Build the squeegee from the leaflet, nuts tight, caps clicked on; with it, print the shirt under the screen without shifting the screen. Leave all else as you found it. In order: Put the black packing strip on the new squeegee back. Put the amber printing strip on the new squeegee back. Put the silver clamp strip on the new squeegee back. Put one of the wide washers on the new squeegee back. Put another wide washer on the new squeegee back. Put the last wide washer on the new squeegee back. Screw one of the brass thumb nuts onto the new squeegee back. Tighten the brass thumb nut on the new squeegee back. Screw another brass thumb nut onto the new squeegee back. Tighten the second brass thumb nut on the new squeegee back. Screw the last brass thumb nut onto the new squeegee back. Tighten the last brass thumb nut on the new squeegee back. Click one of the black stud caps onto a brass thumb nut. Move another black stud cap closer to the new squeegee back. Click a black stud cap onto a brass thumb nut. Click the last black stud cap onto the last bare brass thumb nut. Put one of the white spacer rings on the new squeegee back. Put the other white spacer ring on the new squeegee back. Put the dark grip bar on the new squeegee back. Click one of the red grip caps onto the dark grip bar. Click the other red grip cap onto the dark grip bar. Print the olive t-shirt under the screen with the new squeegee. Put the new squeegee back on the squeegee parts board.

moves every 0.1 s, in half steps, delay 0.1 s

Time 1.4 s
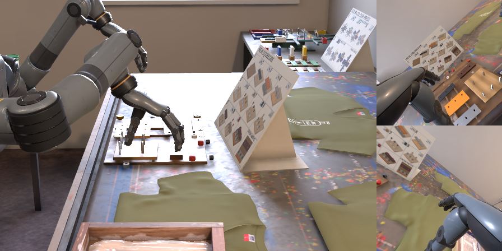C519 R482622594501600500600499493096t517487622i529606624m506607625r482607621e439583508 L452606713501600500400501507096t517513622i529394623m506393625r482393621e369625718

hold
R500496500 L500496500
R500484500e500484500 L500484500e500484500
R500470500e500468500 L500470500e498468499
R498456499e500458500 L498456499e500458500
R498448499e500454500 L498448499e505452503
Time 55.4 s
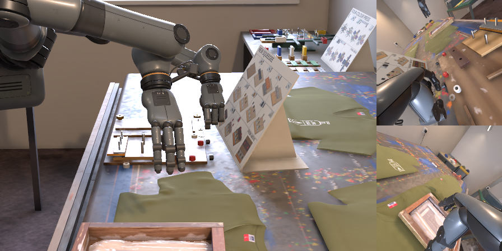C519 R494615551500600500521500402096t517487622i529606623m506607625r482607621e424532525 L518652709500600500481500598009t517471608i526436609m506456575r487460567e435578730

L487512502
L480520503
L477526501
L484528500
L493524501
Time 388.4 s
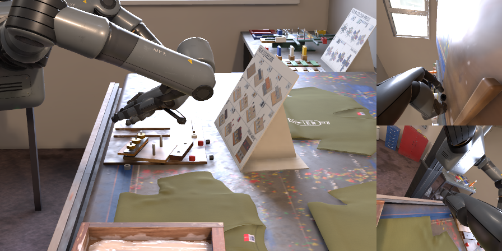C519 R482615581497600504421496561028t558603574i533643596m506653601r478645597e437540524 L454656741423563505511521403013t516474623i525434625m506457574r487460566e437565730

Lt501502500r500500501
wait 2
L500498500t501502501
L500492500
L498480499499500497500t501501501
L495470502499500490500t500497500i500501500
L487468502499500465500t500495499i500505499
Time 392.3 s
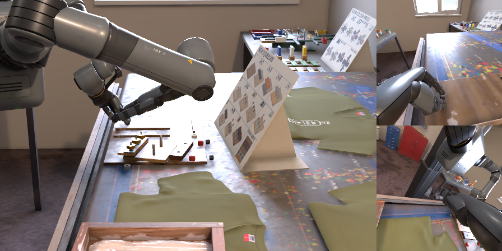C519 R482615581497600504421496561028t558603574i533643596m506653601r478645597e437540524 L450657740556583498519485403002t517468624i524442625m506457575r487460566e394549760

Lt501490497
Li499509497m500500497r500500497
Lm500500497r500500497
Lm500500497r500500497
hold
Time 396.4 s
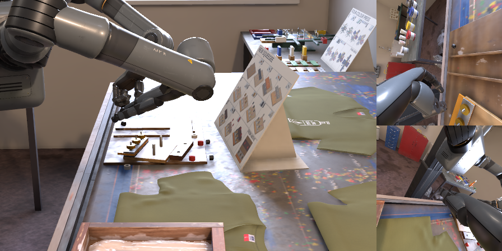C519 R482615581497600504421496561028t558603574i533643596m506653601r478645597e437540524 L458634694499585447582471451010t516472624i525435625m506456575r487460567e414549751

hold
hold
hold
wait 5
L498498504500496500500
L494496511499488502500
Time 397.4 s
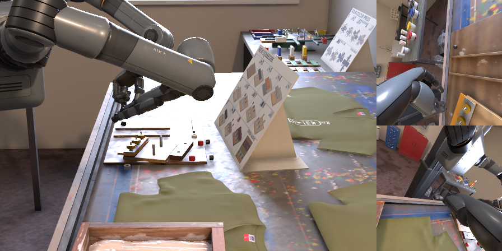C519 R482615581497600504421496561028t558603574i533643596m506653601r478645597e437540524 L458633694499585447582471452010t516472624i525435625m506456575r487460567e414549751

L488494530496470503500
L482492549493450505500
L474494568486432508500
L469498581480420512500
L467506585473418512500e388508529
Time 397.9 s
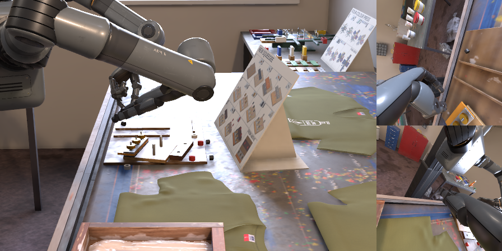C519 R482615581497600504421495561028t558603574i533643596m506653601r478645597e437540524 L455631706518581445596474493010t516472624i525435625m506456575r487460567e394550760

L468516583468420512500e396508518
L470528579462424511500e415516510
L471536578457430511500
L474548572457438511500
L474558568458444509500
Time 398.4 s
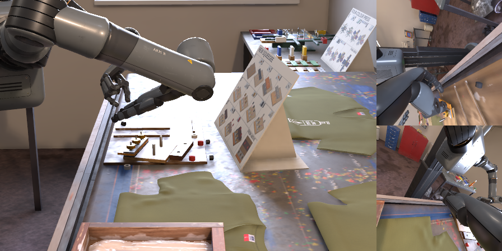C519 R482615581497600504421495561028t558603574i533643596m506653601r478645597e437540524 L448637728549566444578496563010t516472624i525435625m506456575r487460567e374555764

L478556556460454506500
L485548544466464504500
L491530525478478502500
L497514510490490501500
L499504502
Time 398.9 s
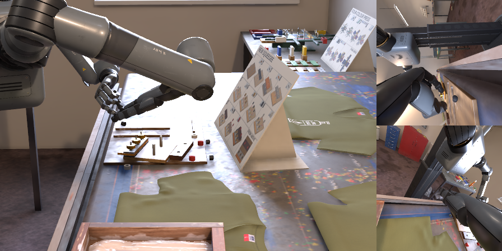C519 R482615581497600504421496561028t558603574i533643596m506653601r478645597e437540524 L445648740564553445553522582010t516472624i525435625m506456575r487460567e373564764

hold
hold
L500500500
hold
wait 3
L502506496
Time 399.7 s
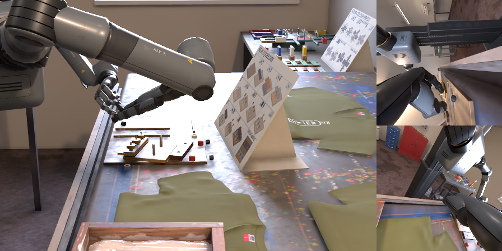C519 R482615581497600504421496561028t558603574i533643596m506653601r478645597e437540524 L445648741564553445552522582010t516472624i525435625m506456575r487460567e373564764

L506516494
L511526488500498500500
L515532485
L515528485500498500500
L514518487
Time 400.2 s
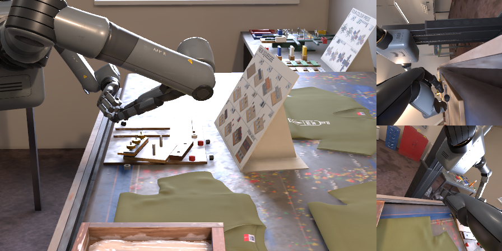C519 R482615581497600504421496561028t558603574i533643596m506653601r478645597e437540524 L448655738565553445552523583010t516472624i525435625m506456575r487460567e376569764

L509510491
L507506495t501496500i500502500
Lt500494500i499505500
Lt501494500
Lt501494500i500505500
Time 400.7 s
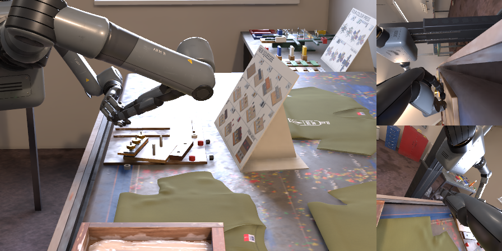C519 R482615581497600504421496561028t558603574i533643596m506653601r478645597e437540524 L449656736565553446551522583003t516467624i525439625m506456575r487460567e378570764

Lt500495500i499505500
Lt501498499i500503499
Lt501494498i500506498m500500498r500500498
Lt501495498i500505498m500500497r500500497
hold
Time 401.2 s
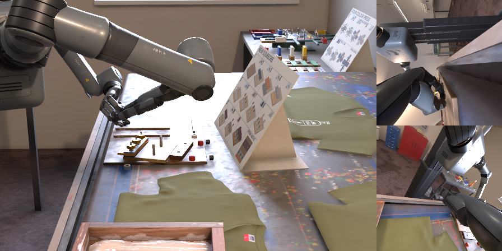C519 R482615581497600504421496561028t558603574i533643596m506653601r478645597e437540524 L449656736565553446551522583001t517466624i525440625m506456573r487460565e377570764

Lm500500497r500500497
Lm500500497
Lr500499498
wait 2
L500498500
L499492497
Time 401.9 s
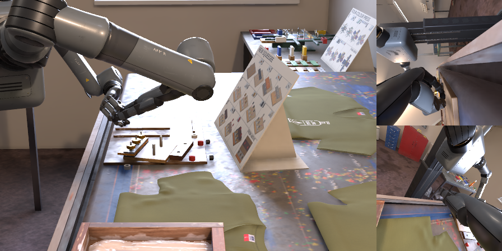C519 R482615581497600504421496561028t558603574i533643596m506653601r478645597e437540524 L449656736565553446551522583001t516466624i525440625m506456570r487459561e377570764

L502476488502500505500
L506462476503498515500
L514446453506496531500e492450498
L521438429509494546500e501444498
L525436413513490555500
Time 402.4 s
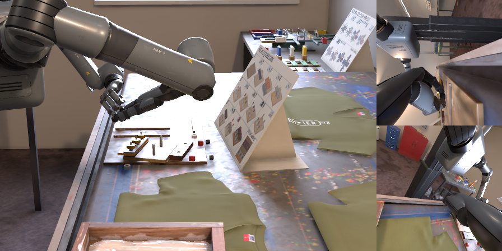C519 R482615581497600503421496561028t558603574i533643596m506653601r478645597e437540524 L451647729556565449545527585001t516466624i525440625m506456569r487459561e376560764

L526442407514488561500t501494499i500506498m500500499r500500499
L528458399515486563500m500500498
L531474394519484565500t501493498i499507498r500500498
L531488389522482567500t501492498m500499498r500499498e601472483
L532496388525480566500i500508498m500499498r500499498e623468468
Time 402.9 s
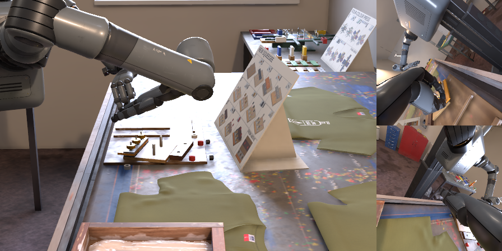C519 R482615581497600503421496561028t558603574i533643596m506653601r478645597e437540524 L456637703516593468517530594000t516465624i525441625m506456568r487459560e391551761

L531504394528480561500t502492498m500500498r500499498
L530510400530482558500i499508497m500500498
L527516405528482552500
L524522411528484548500
L521522420525486541500
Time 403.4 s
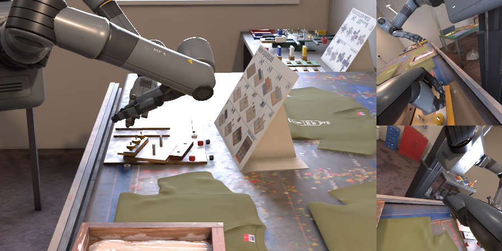C519 R482615581497600503421496561028t558603574i533643596m506653601r478645597e437540524 L462640676467594492490505599000t516465624i525441625m506456565r487458558e424546742

L517520432523488533500
L511512456516492520500
L504506480509496509500t502493498i499507498
L501502494503498504500t503494498i500506498
Lt503496499i500504499m500500501r500501501
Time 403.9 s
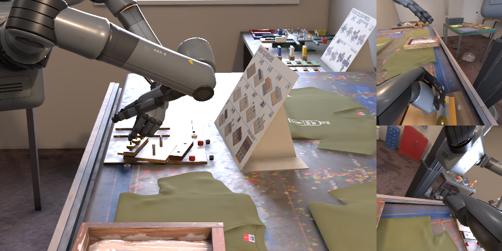C519 R482615581497600504421496561028t558603574i533643596m506653601r478645597e437540524 L464644664447585504484486598000t516465624i525441625m506456565r487458558e436547729

Lt502496499m500500502r500501502
Lm500500503
Lr500500502
hold
hold
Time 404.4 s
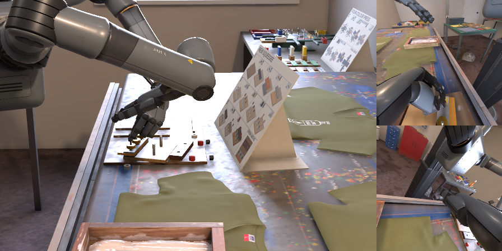C519 R482615581497600504421495561028t558603574i533643596m506653601r478645597e437541524 L464644664447585503483486598001t517466624i525440625m506456568r487458560e435547729

L499504502499500497500
L497508501497500496500
L497508501497500496500
L497508501497500496500
L497504501499500497500
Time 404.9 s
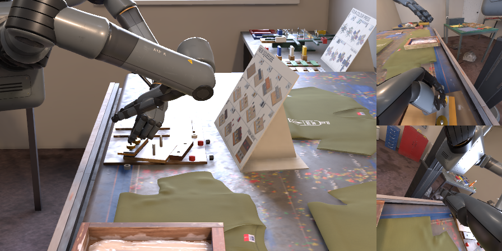C519 R482615581497600504421496561028t558603574i533643596m506653601r478645597e437541524 L464645664449586502483488598001t517466624i525440625m506456568r487458560e435548731

hold
L500500500
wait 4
L500502500
hold
L500504500502500501500
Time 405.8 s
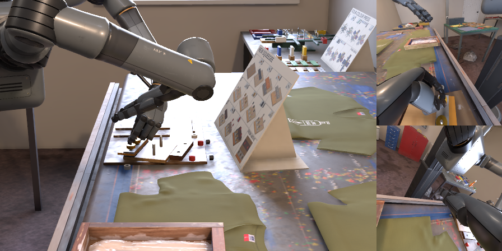C519 R482615581497600504421496561028t558603574i533643596m506653601r478645597e437541524 L464646664450586502483488598001t517466624i525440625m506456568r487458560e435548731

L500506500
L500506500
L500504500
hold
hold
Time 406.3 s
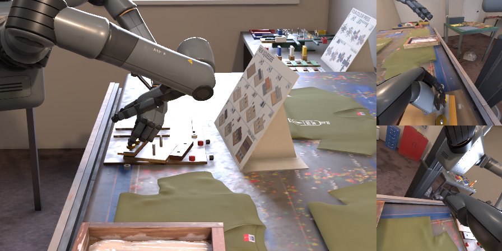C519 R482615581497600504421496561028t558603574i533643596m506653601r478645597e437541524 L464647664449586503483487598001t517466624i525440625m506456568r487458560e435549730

Lt500497499i500504499m500500501
Lt500499500i500501500m500500501
L500500500t500501500i500499500m500500499
Lt500501500i500499500m500500499
Lt500502500i500498500
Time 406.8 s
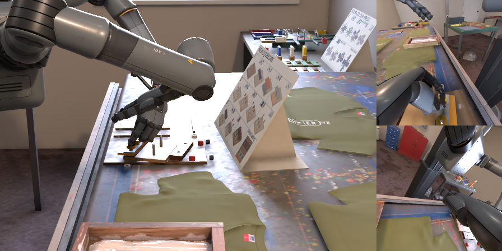C519 R482615581497600504421496561028t558603574i533643596m506653601r478645597e437541524 L464647664449586502483487598003t516467624i525439625m506456568r487458560e435549730

Lt500503500i500497500
Lt501506500i501495500m500500501r500500501
Li500497500m500501504r500501503
Lt500503500m500500505r500501505
Lm500500505
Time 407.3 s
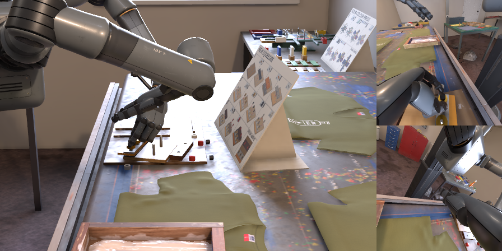C519 R482615581497600504421496561028t558603574i533643596m506653601r478645597e437541524 L464647664449586502483487598011t517473624i525435625m506456571r487459563e435549730

Lr500500503
Lm500500502
hold
Lm500500501
hold
L500498500
L500492500
L500486500
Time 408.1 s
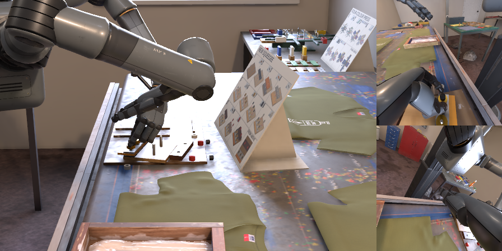C519 R482615581497600504421496561028t558603574i533643596m506653601r478645597e437541524 L464646664449586502483487598011t517473624i525435625m506456575r487459566e435549730

L500482500
L500482500
L500488500
hold
hold
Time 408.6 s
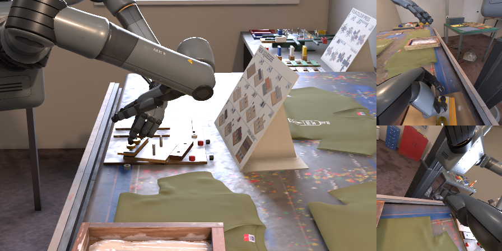C519 R482615581497600504421496561028t558603574i533643596m506653601r478645597e437541524 L464643664449586502483487598011t517473624i525435625m506456575r487459566e434546730

hold
Lt500501500i500498500m500500501
Lt500509502i501488502m500499512
Lt500523501i502474501m500485534
Lt500533499i503469500m500463546
Lt500531496i503472496m500443536
Lm500456516
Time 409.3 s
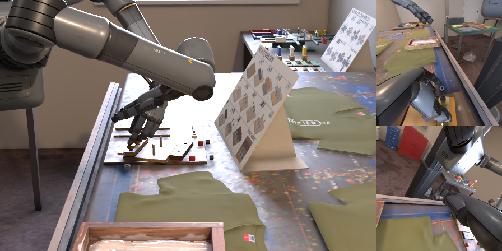C519 R482615581497600504421496561028t558603574i533643596m506653601r478645597e437541524 L464643664449586502483487598075t517504624i528402626m506423623r487459566e434546730

Li501492498m500473502
Lm500488499
hold
L498498499499502497500t500488502i499510502m500507500
L497498501497506496500t500483502i499515501m500512500
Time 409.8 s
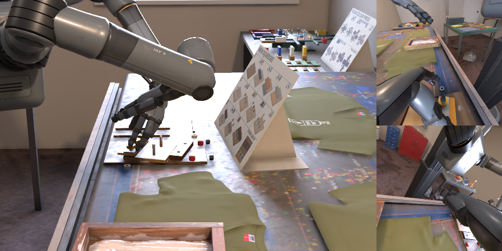C519 R482615581497600504421496561028t558603574i533643596m506653601r478645597e437541524 L464643664450586503484488598096t517511622i529396624m506396625r487459566e434546731

L497494501492516489500t500483502i499514501m500512500
L495486502483532477500t500487500i499510499m500511499
L490482501476550464500t500488500i499511500m500512500
L486484501477564455500t500487500i499511500m500512500
L486488501480570453500t500487500i499512500m500512500
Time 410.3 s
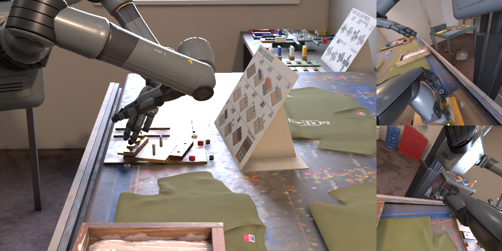C519 R482615581497600504421495561028t558603574i533643596m506653601r478645597e437541524 L463640664474597502518503598053t517487624i527418625m506416625r487459566e431547735

L487494499487566458500t500490500i499512500m500512500e492488507
L491498500492550468500t500491500i499512500m500512500
L496500500497530480500t500491500i499511500m500512500
L497500501499514493500t500497500i499506500m500505500
L499500502499504497500t500496500i500504500m500505500
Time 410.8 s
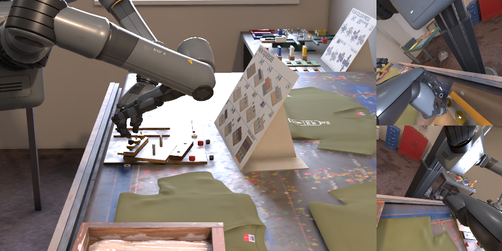C519 R482615581497600504421495561028t558603574i533643596m506653601r478645597e437540524 L461640664500600500555500584023t517473624i525434625m506433625r487459566e430545736

Lt500498499m500501499
Lt501494498i500504499m500504499r500500498
Lt500499500i500501500m500501500r500500501
Lt500497499i500502499m500502500r500501500
Lt500495499i500502499m500502499r500500497
Lt500501500i500499500m500500501r500500501
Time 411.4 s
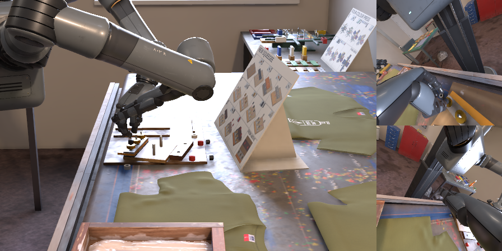C519 R482615581497600504421496561028t558603574i533643596m506653601r478645597e437540524 L462640664500600500555500584014t517468622i525438624m506437624r487460565e430545737

Lm500499501
Lt500504501
hold
L500502500i500499500
L500508500
L501516498
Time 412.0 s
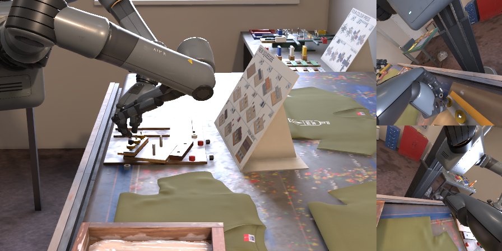C519 R482615581497600504421496561028t558603574i533643596m506653601r478645597e437540524 L462640664500600500555500584018t517471623i525436624m506436625r487460567e430546736

L501524498502500501500
L500524500
L500516500
L500510500t500496500i500504500m500505500
hold
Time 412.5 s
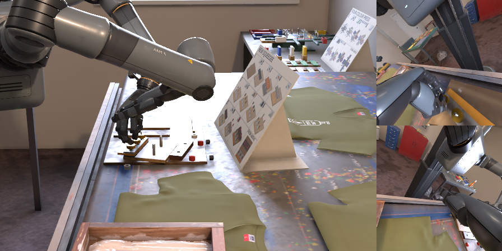C519 R482615581497600504421496561028t558603574i533643596m506653601r478645597e437540524 L462645664500600501555500584018t517471623i525436624m506436625r487460567e431549735

Li500504500m500506500
Lt500496500i500504500m500506500
Li500504500m500506499
Lt500501500i500505500m500501499
Lt501489496i500505498m500506497r500500499
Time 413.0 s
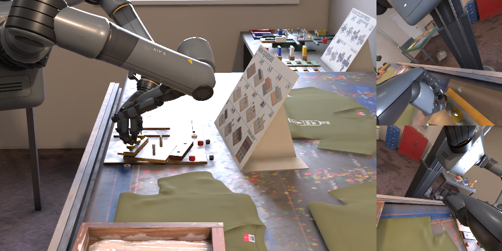C519 R482615581497600504421496561028t558603574i533643596m506653601r478645597e437540524 L462645664500600501555500584008t517467624i525441625m506443625r487460567e431549735

Lt503474489i499512495m500512493r500500497
Lt504469486i499514493m500515492
Lt503475490i499512495m500513494r500500497
Lr500500497
Li499513495m500513493r500500497
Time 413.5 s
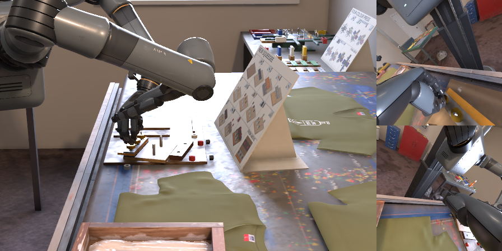C519 R482615581497600504421496561028t558603574i533643596m506653601r478645597e437540524 L462645664500600501555500584004t517464622i524442624m506444625r487459564e431549735

Lr500500497
hold
Lr500500497
hold
L500502500
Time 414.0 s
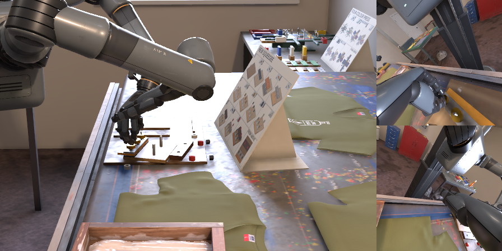C519 R482615581497600504421496561028t558603574i533643596m506653601r478645597e437540524 L462645664500600501555500584004t517464623i524442624m506444625r487459559e431549735

L500506500r500499498
L500510500
L499512502t503475489i499514494m500513493r500499499
L499512502t503471486i499516493m500514492r500499499
L499512502t504468484i499518492m500516491
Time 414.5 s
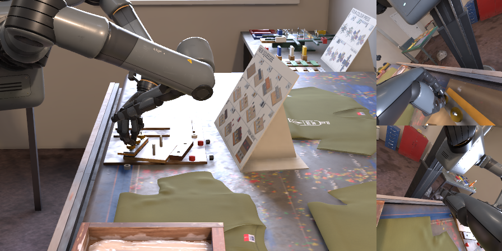C519 R482615581497600504421496561028t558603574i533643596m506653601r478645597e437540524 L462646664500600500555500584003t517464622i524442624m506445624r487458556e432549735

Lt504466483m500517491
Lr500499500
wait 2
L499506502
L499502502
L500498500
L500494500
L498494499
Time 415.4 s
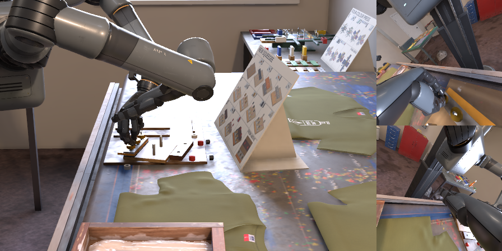C519 R482615581497600504421495561028t558603574i533643596m506653601r478645597e437540524 L462646664500600500555500584003t517463622i524442624m506445625r486457556e432549735

hold
hold
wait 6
L500496500
hold
hold
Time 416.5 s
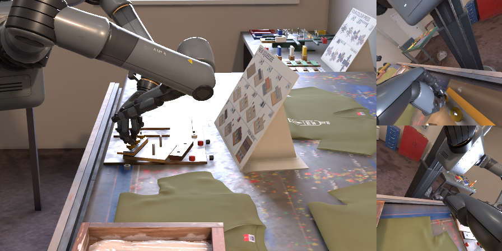C519 R482615581497600504421496561028t558603574i533643596m506653601r478645597e437540524 L462645664500600500555500584003t517463622i524442624m506445625r486457556e431549736

hold
L498500499t504467483i498519491m500517489
L498504499t503475489i499515494m500513493
Lt501491497i500505498m500505498
L499502502t500501500i500499500m500499500
Lt500501500i500499500m500498500
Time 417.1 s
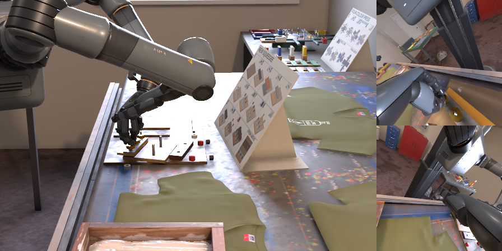C519 R482615581497600504421496561028t558603574i533643596m506653601r478645597e437540524 L462646664500600500555500584005t517464623i525441624m506444625r486457556e431549735

Lt500501500i500499500m500498500
Lt500502500i500498500m500498500
Lt500504500i500495500m500494500r500501502
Lt499505500i501495499m500493499r500501505
Lt499503500i500496500m500494499r500501505
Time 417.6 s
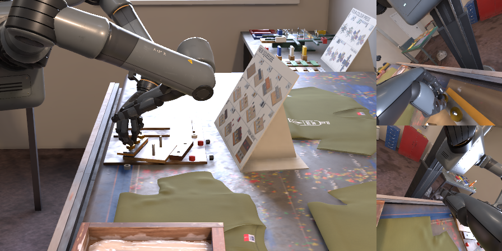C519 R482615581497600504421496561028t558603574i533643596m506653601r478645597e437540524 L462646664500600501555500584016t517469623i525436624m506437625r487458558e431549735

L500502500i500500501m500498500r500501505
Lt500500501i500501501r500501505
Li500502500r500501504
Lm500501500r500501503
hold
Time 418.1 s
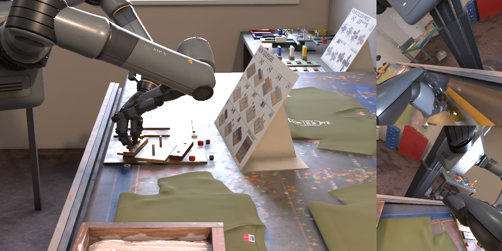C519 R482615581497600504421496561028t558603574i533643596m506653601r478645597e437540524 L462646664500600501555500584018t517470624i525436625m506436625r487460566e432549735

hold
L500492500
L500486500
L500482500
L500484500
L500490500
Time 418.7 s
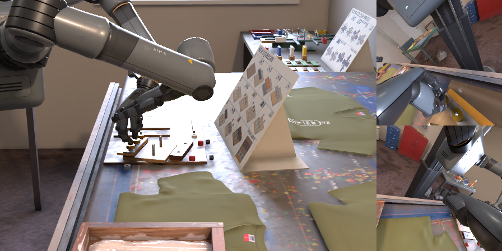C519 R482615581497600504421496561028t558603574i533643596m506653601r478645597e437540524 L462643664500600501555500584018t517470624i525436625m506436625r487460566e431547736

L500496500
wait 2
Lt500501500i500498501m500501500
Lt500510502i501488503m500508494
Lt500525502i503473502m500518477
Lt500536499i503466499m500519461
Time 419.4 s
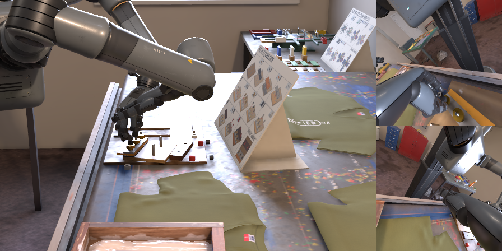C519 R482615581497600504421496561028t558603574i533643596m506653601r478645597e437540524 L462643664500600501555500584029t517480626i526423628m506445616r487460566e431547736

Lt500533496i503471496m500511461
Lm500503478
Lm500501491
Lm500500495
hold
